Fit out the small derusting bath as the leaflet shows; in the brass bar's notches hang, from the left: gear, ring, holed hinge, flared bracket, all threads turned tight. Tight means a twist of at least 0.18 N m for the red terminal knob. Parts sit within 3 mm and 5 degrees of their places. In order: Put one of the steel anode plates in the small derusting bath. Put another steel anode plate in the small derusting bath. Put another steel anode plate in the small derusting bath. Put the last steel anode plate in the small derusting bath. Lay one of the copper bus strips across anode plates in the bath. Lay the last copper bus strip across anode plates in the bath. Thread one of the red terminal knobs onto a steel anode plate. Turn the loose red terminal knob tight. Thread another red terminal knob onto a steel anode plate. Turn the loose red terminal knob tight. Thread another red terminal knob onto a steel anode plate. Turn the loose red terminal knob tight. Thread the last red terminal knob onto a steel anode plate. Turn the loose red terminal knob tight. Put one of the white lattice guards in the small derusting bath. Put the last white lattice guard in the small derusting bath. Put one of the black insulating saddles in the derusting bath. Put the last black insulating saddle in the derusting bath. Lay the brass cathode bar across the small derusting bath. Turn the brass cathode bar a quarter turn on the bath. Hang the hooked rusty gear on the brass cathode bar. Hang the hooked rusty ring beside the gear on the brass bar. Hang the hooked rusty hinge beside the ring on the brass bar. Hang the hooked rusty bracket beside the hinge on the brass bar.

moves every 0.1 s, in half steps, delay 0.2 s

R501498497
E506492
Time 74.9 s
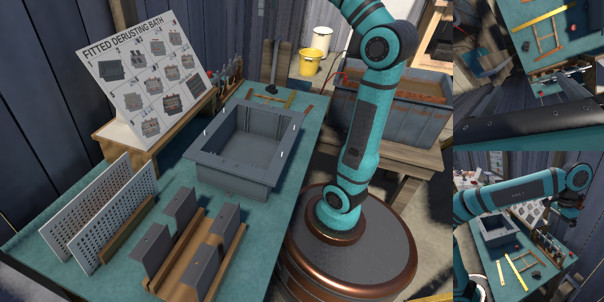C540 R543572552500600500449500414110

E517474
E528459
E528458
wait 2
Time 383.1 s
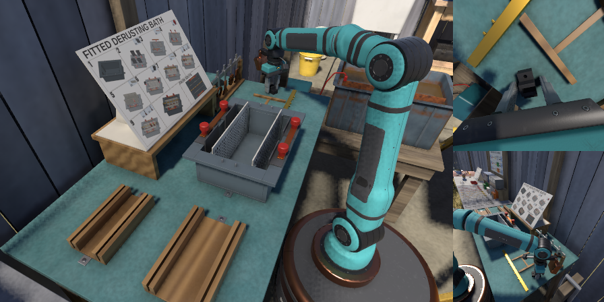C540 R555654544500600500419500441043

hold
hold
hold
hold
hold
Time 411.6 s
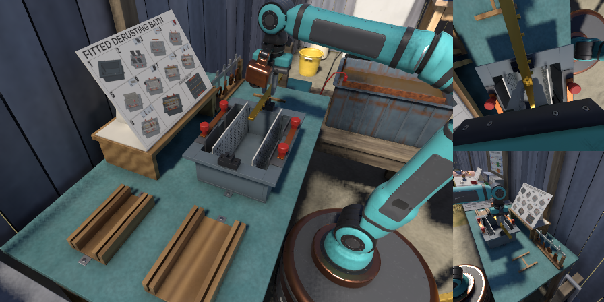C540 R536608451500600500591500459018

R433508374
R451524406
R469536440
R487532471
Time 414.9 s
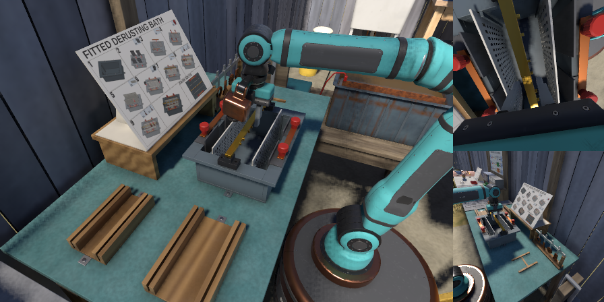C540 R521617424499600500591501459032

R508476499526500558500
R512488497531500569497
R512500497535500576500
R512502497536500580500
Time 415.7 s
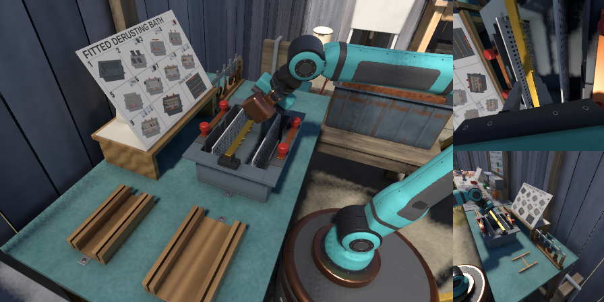C540 R522612424449583524575556466029

R508502494527498560500
R498508496518498545500
R487514499510496526500
R480520505
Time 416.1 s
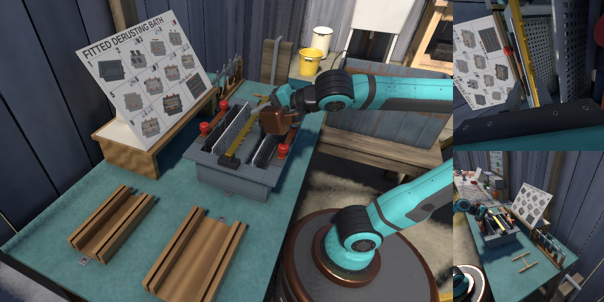C540 R524612423423553536548585478029

R477520506503498505500
R479520508
R483514506
R490508502500500500471
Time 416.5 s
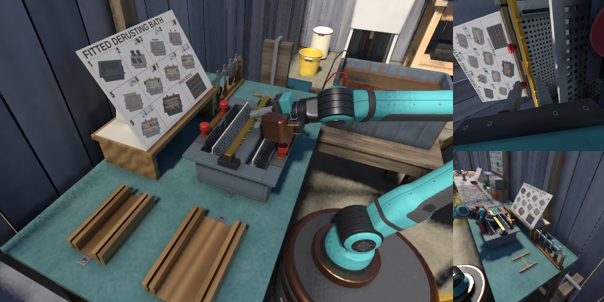C540 R522615424417542537539591482029

hold
hold
hold
hold
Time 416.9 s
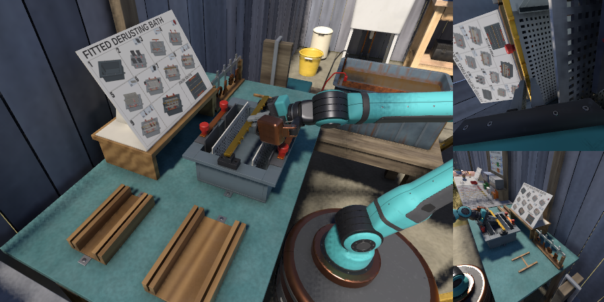C540 R520617425417542537538591483009

hold
R502490499
R502480499497502493500
R500480500490502478500
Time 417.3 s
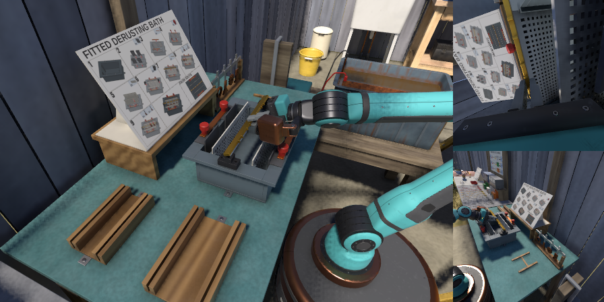C540 R520616425417541537538591483008

R498484501484502463500
R497496499476500447500
R499500498470498435500
R500500496468498429500
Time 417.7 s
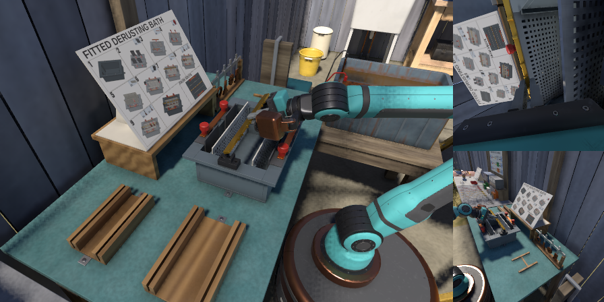C540 R520614425421550536545587479008

R502500495466498425500
R502500495466498425500
R503498497466500423500
R503496497466500423500
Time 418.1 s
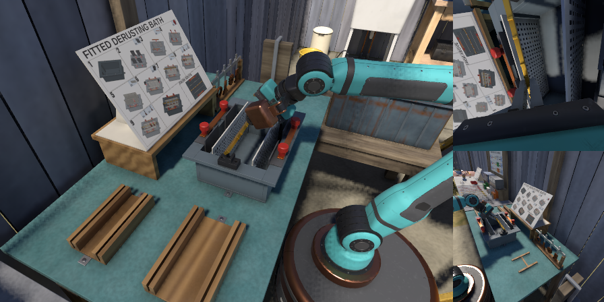C540 R520615425443578526571562468008

R505494498467500425500
R505494498472500438500
R505492498478500451500
hold
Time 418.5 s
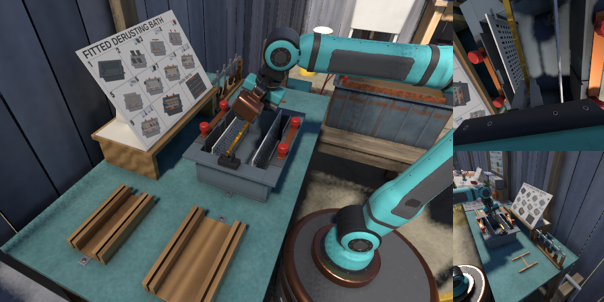C540 R521615424478597509589524461008

R504494500495500483500
hold
R503496501
hold
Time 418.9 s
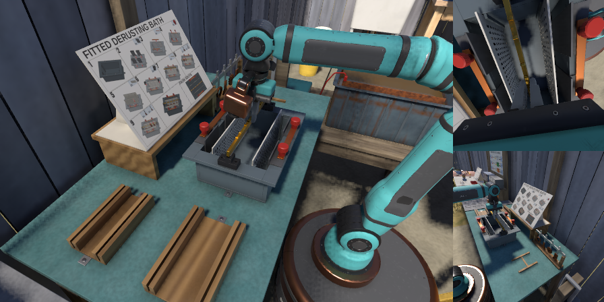C540 R521615424499600500591501460008

hold
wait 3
R500492500496502502500
R498490501495502502500
R498492501
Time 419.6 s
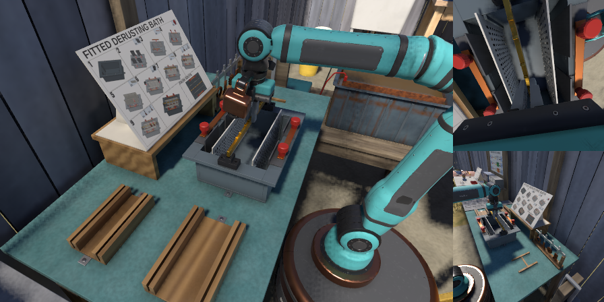C540 R521615424500600500591500460008

R500498500
R505500498
R511500495
R510502498
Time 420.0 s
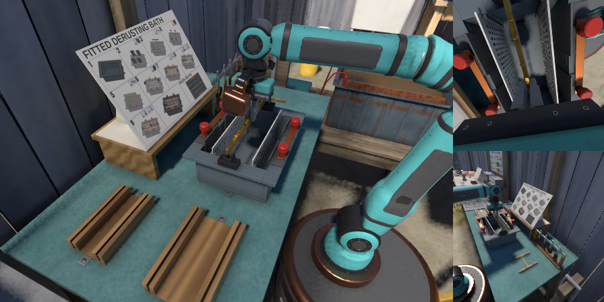C540 R520615424499600498591500459008

R507506501
R503508503
R503508501
R498504501
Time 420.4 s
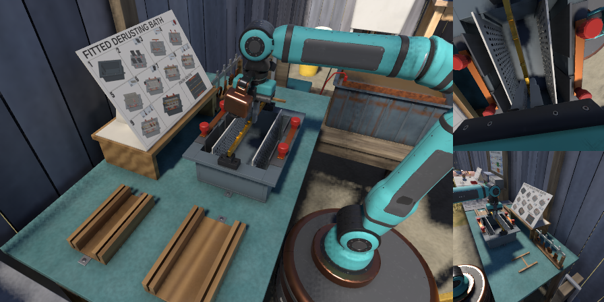C540 R522616424499600498591500459008

R496502502
R496500502504500498500
R499500498505500498500
R503496497
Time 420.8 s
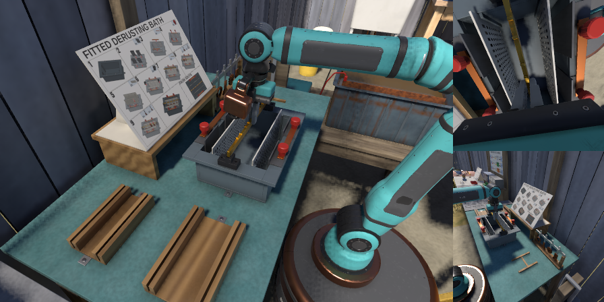C540 R521617424499600497591500459008

hold
hold
hold
hold
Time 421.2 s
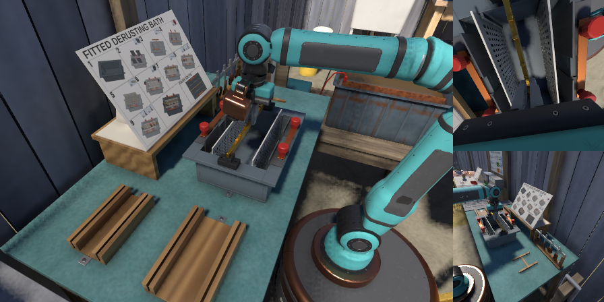C540 R521617424500600500591500459008

R502504499
R504510498
R504510498
hold
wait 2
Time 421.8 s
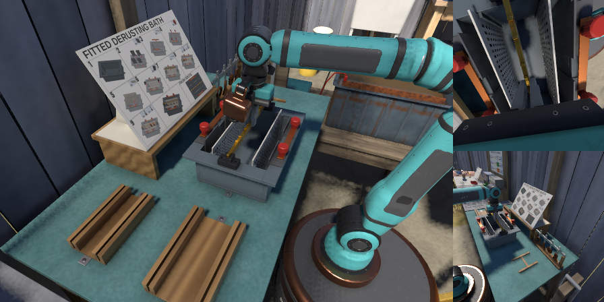C540 R521619424500600500591500459008

hold
R502500499500500500514
hold
hold
hold
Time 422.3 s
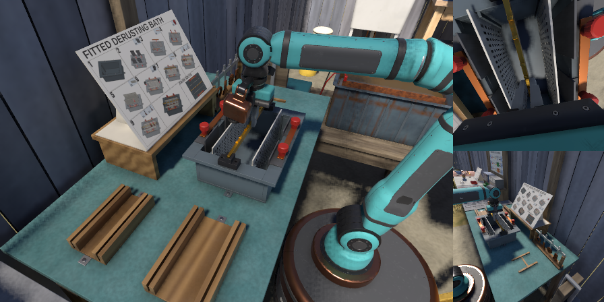C540 R521619424500600500591500459011

hold
hold
R502478499
R502456504
R499426522
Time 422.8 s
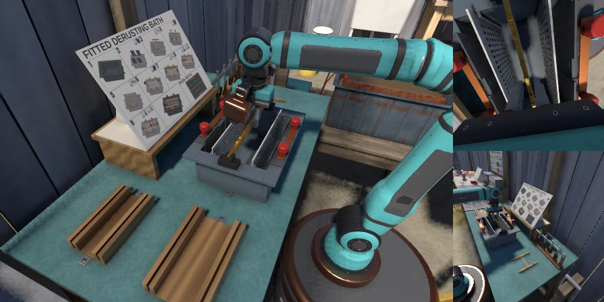C540 R521619424500600500591500459022

R497412547
R492426585
R488452615
R485480638
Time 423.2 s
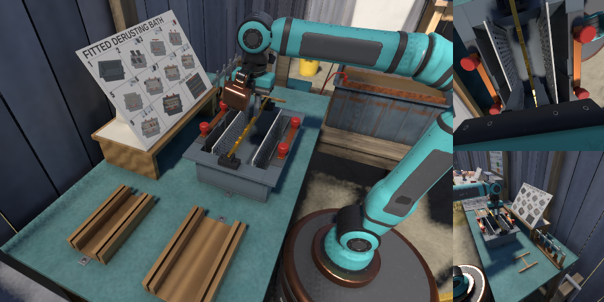C540 R521609428500600500591500459022

R484494650
R484500654
R485502656
R485502656
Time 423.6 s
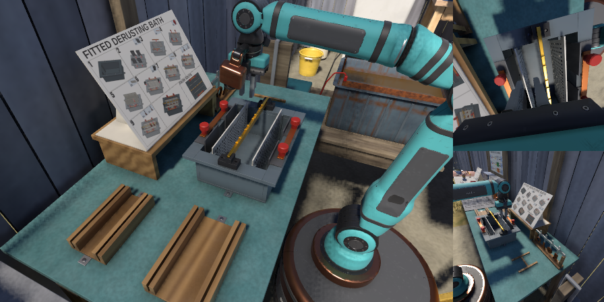C540 R518605447500600499591500459022

R485502656
R485502656
R482504655503500501503
R482504655
